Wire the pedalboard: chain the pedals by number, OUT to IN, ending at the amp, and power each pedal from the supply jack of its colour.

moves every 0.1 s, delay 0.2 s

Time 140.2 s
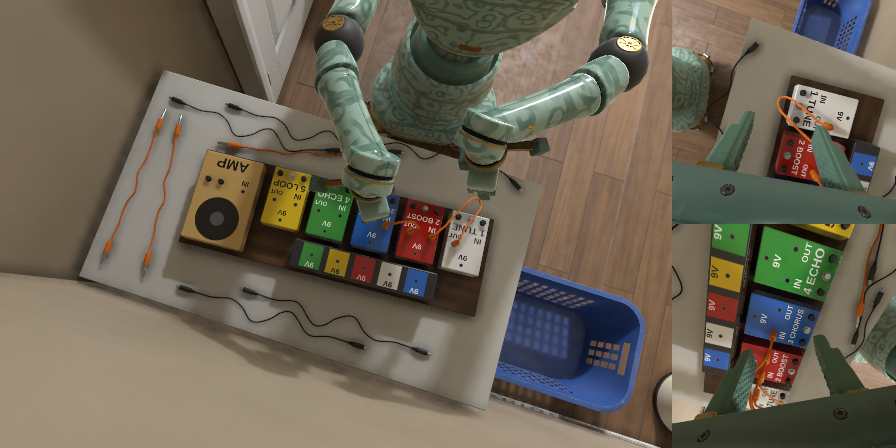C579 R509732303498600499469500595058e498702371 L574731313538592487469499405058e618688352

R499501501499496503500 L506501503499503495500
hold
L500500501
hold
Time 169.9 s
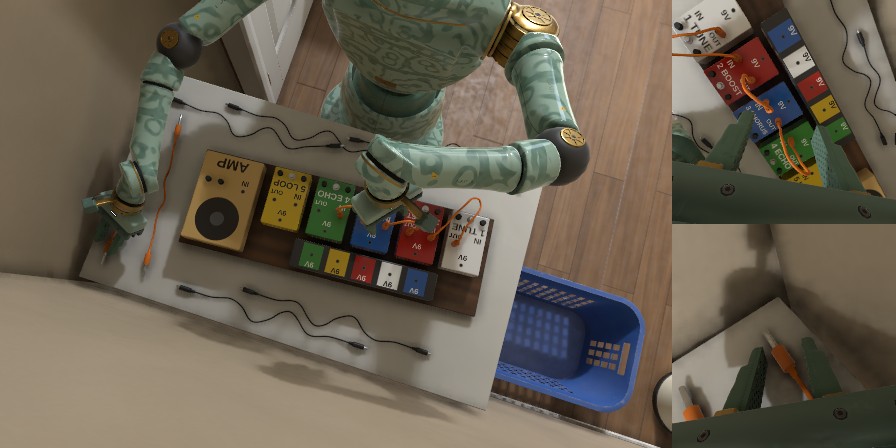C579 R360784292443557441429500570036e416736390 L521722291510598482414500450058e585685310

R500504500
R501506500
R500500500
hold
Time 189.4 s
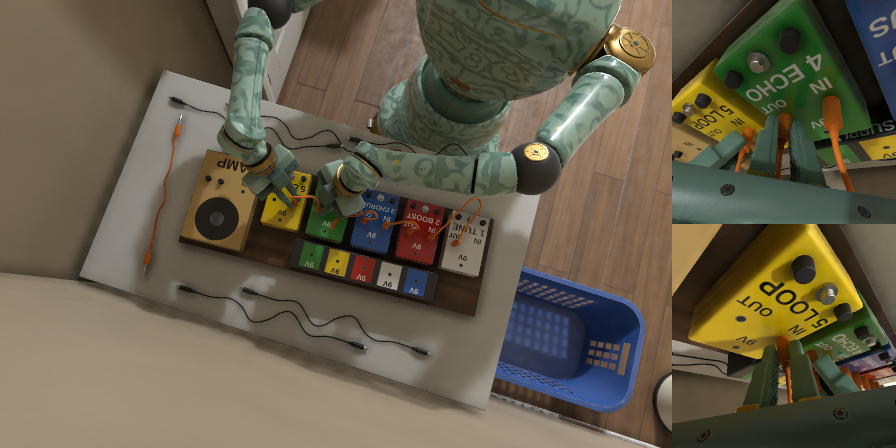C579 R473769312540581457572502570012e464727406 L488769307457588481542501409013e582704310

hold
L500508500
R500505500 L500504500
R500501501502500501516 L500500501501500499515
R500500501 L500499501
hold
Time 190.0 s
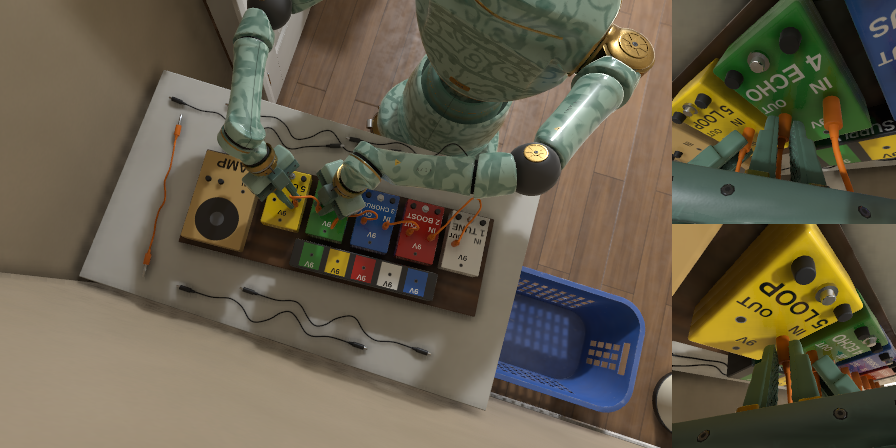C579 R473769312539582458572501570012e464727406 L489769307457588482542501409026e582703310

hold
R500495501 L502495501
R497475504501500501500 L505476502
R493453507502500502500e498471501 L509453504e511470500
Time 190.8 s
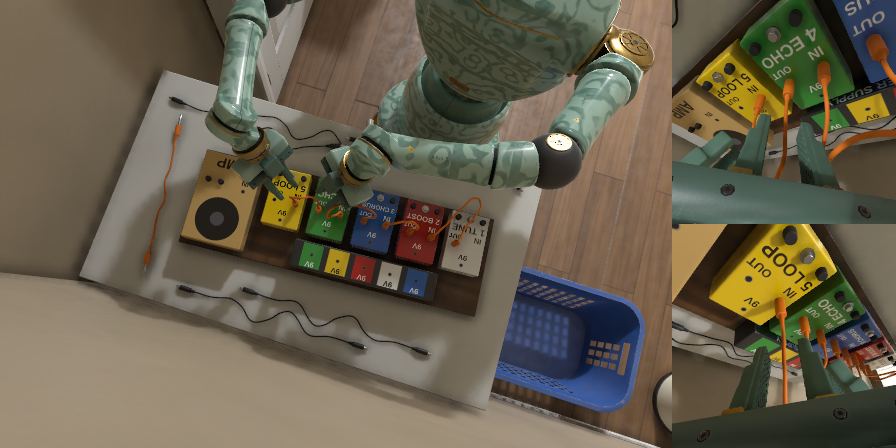C579 R470745315535586462572501570028e464712406 L492745309457588482541501409028e587690311

R486466510506493507500 L520463497501510496500
R480478514507489509500 L527474493502515494500
R474490517508485511500 L534486489502519492500
R468498519509483512500 L539493486502522491500
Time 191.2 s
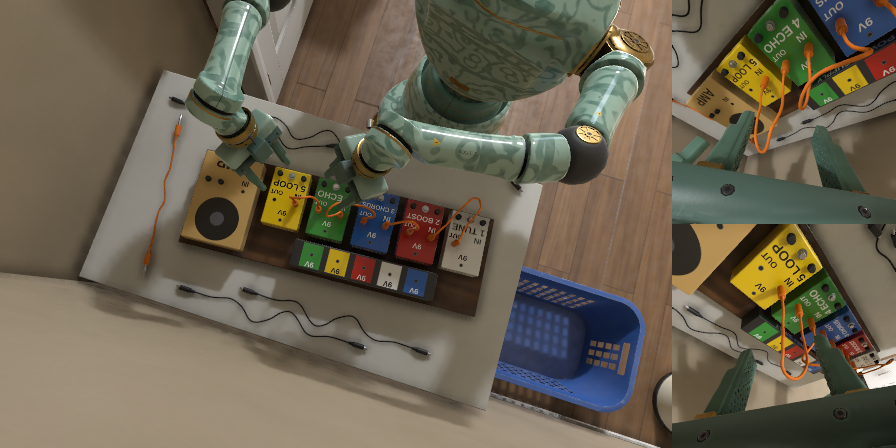C579 R463730320530592474564501577058e469701400 L500729307460591489527501404058e594684309

R466503521508482513500 L542497486501524490500
R466503521507482514500 L543498485500525489500
R466503522506482515500 L543498486499525489500e519500492
R466503522505481516500 L543498486498525489500
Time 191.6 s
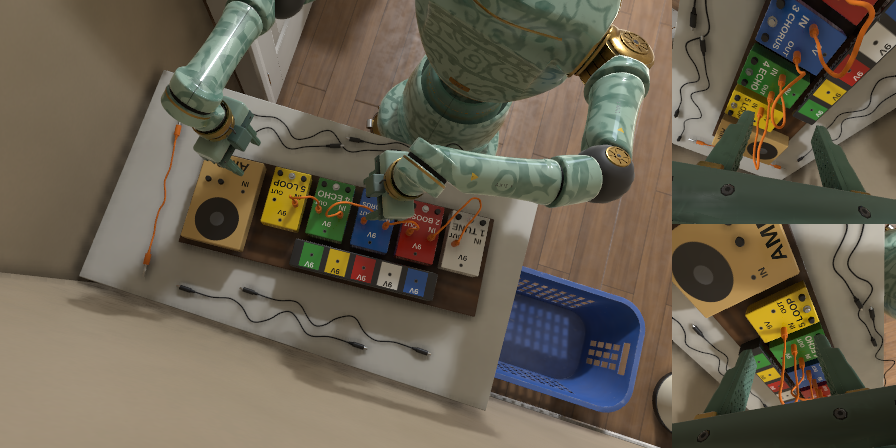C579 R449729329517598491541501591058e474697394 L518726300472596502493500400058e604686302

R465503522504481516500 L543498485497525489500
R466503521503482515500 L543498485496525489500
R466502520501482515500 L543498485495525489500
R466501521500482516500e481507530 L543498485494525490500
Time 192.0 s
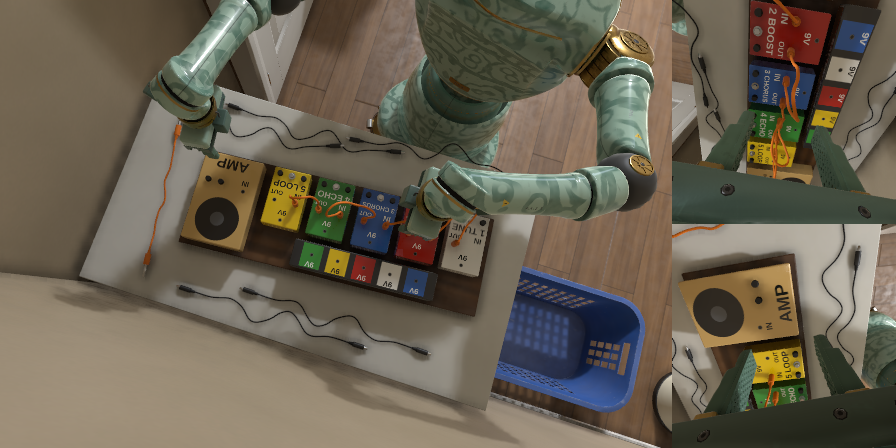C579 R435730339496600500513500599058e471699398 L536725294488599506456500410058e612686299

R467501521499482516500 L542497485493524491500
R468501521498482516500 L542498485492524491500
R467501520497482515500 L542498485491525492500
R467501520496482514500 L542497485491525493500
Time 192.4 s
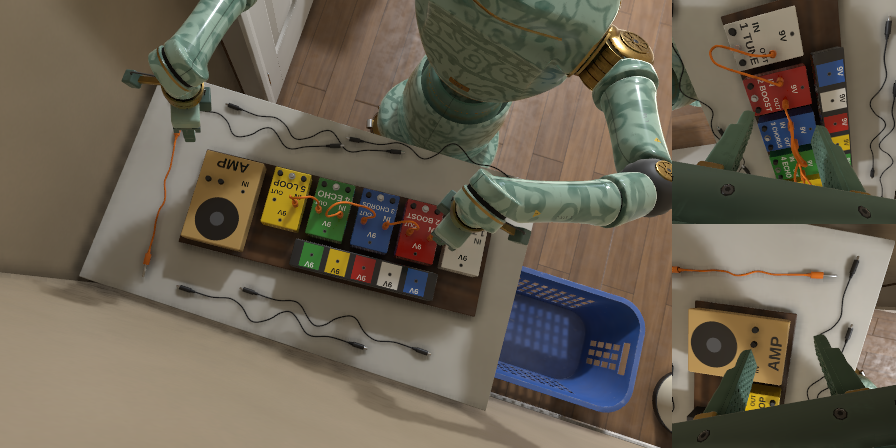C579 R420731348473596495485500599058e463703412 L554724287502600497427500432058e622686297

R468500520495482514500 L542497485491524494500
R471500520495483514500 L539498486491522495500e535502500
R482500513497489509500 L525499491494514496500
hold
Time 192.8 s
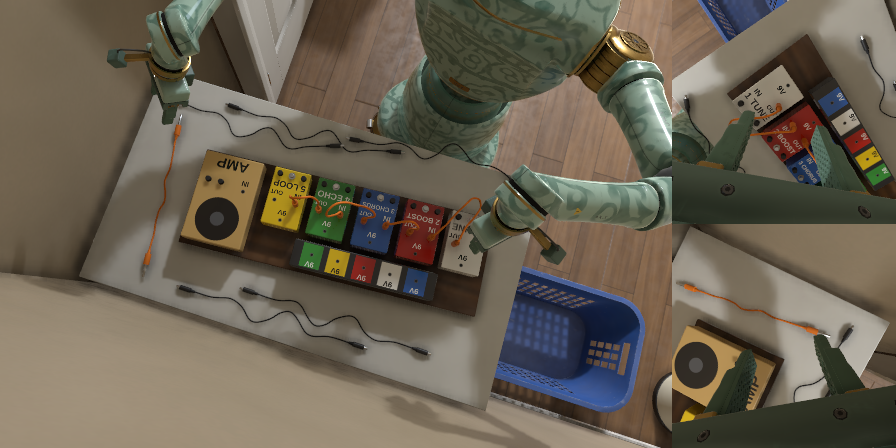C579 R406732357457588480459500591058e458711429 L572722280506598482407499463058e637688295

hold
hold
hold
hold
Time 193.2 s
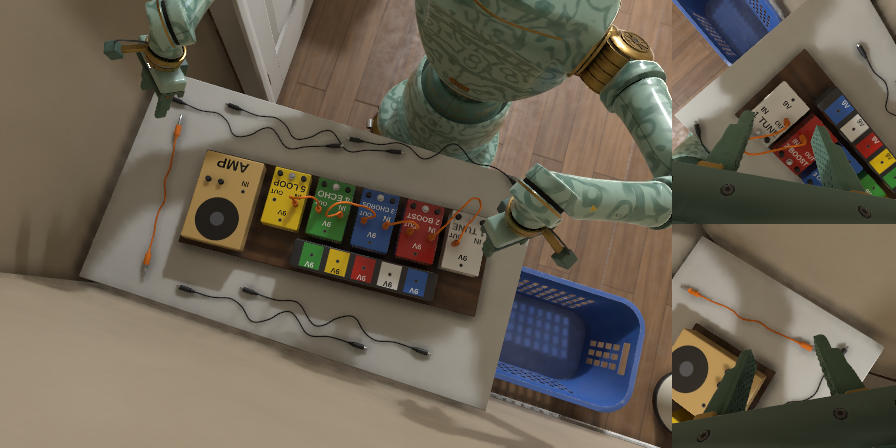C579 R404732358455587478456500590058e458712431 L574722279507598480406500467058e639687296

hold
R501499500
hold
hold
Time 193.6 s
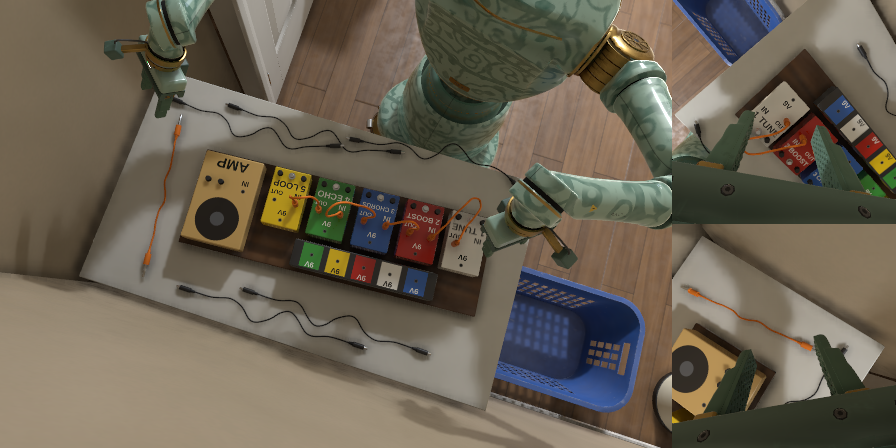C579 R405732358455587478456500590058e458711431 L574722279507598480406500467058e639687296

hold
hold
B502496504
B505490511
B509484519
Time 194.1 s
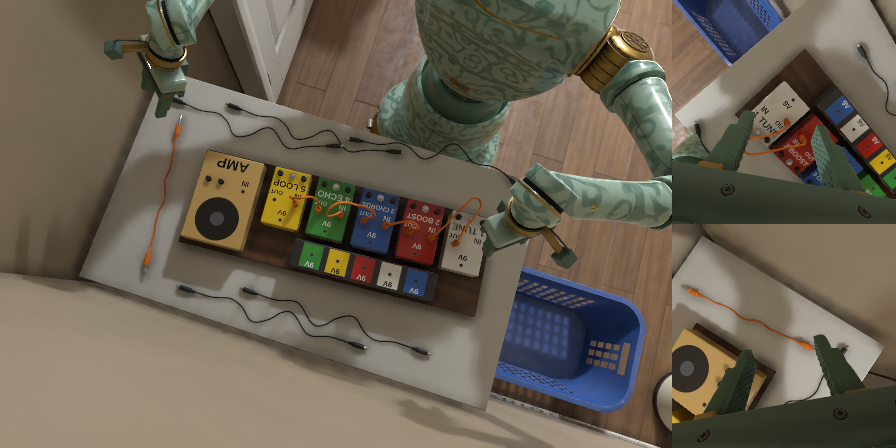C579 R405731357455587478455500589058e457711430 L574722279507598480406500467058e639687296

B513478525
B516473530
B518469535
B519466538
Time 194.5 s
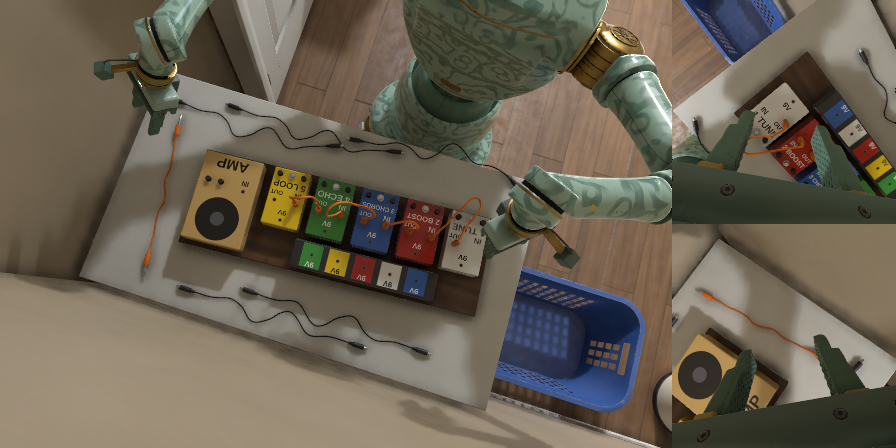C579 R399731344457587475449500586058e446711420 L574722278508598481408500460058e638687300

B520464540
B520465540
B520466539
B518468536
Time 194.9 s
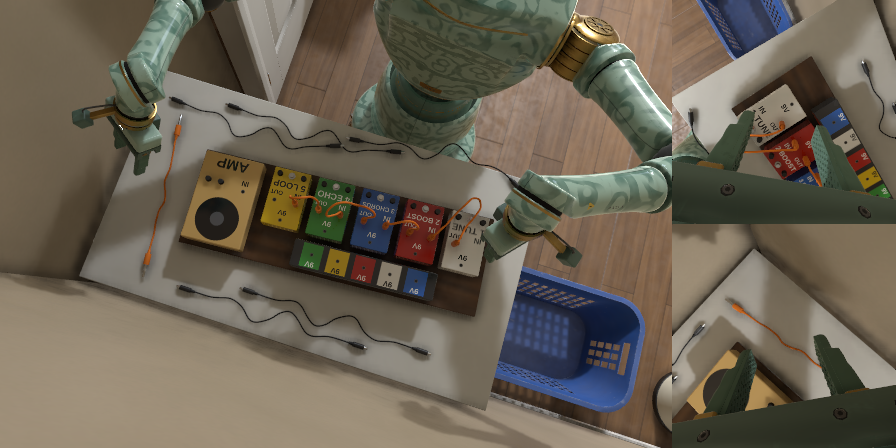C579 R393732322460587470439500579058e431711403 L574722278511598482414500449058e635687307

B516472531
B513477526
B510483520
B506489512
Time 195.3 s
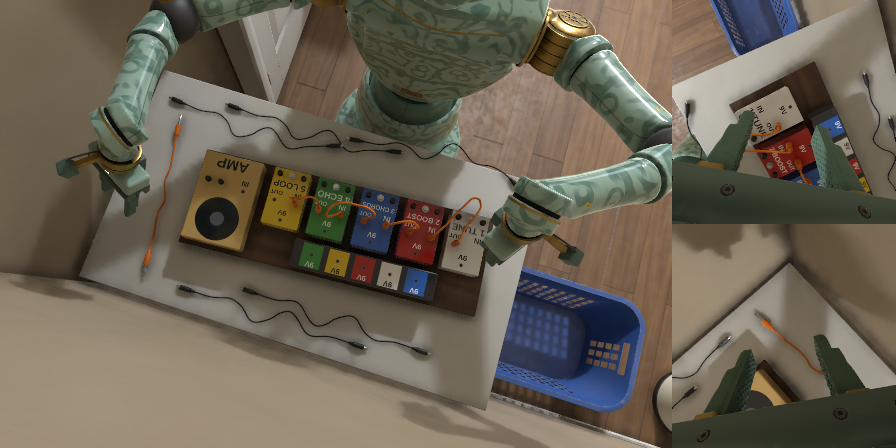C579 R390732303464587466431500573058e419711388 L574722277513598483419500441058e632687312

hold
hold
hold
hold
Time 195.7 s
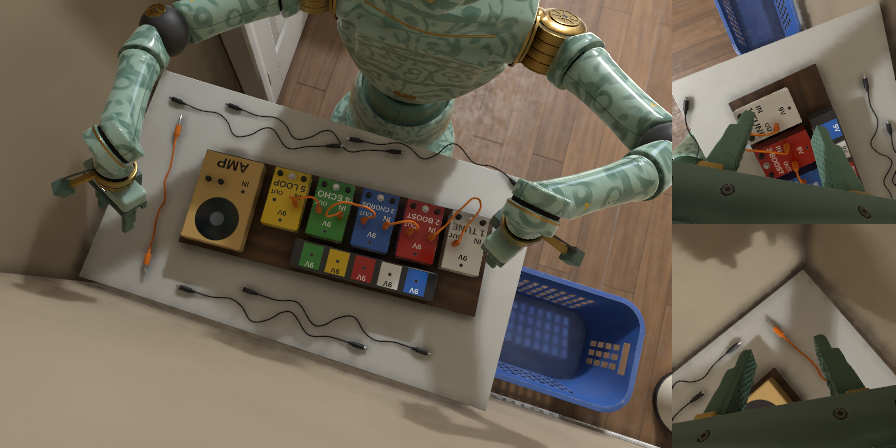C579 R389732299464587465430500571058e417711384 L574722277513598483421500439058e631687313

hold
hold
hold
R498518492495492504500
R496537482489483508500
